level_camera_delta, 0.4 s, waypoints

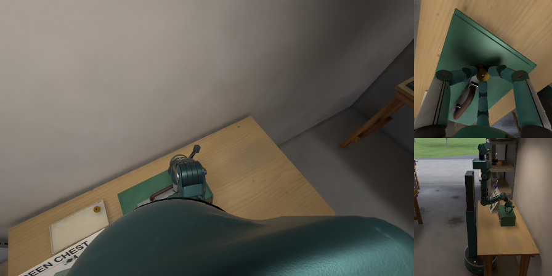R -81 703 252, 0 100 1, 50 1 -87, 25, tips 0 -21 151, 18 10 151, -18 10 152. Base. Head -26 57. Camera 876, 0 84 54, 100 0 0

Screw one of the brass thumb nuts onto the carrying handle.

R500501500499479500499t500501500i500500499m500500499 B500500500 E501500
